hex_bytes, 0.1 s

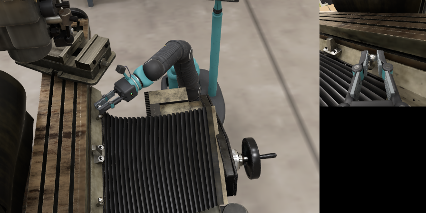R -258 1038 938, -78 14 -61, -60 6 79, 16. Camera 2106, -4 74 67, 100 5 0

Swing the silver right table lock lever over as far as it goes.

7DB7FF7E38027FE84DFFF
